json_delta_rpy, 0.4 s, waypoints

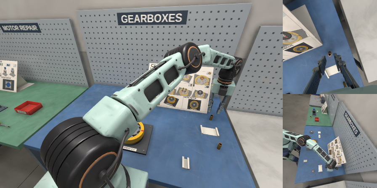R 607 -376 84, 0 0 -100, -12 -99 0, 32. Base. Camera -72 -148 584, 80 25 -54, 28 -96 -3

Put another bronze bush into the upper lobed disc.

{"arm": {"position": {"x": 1.2, "y": 0.4, "z": -38.5}, "rotation": {"roll": -0.1, "pitch": -0.3, "yaw": 0.0}}, "base": {"forward": 0.0, "left": 0.2, "turn_left": 0.0}}
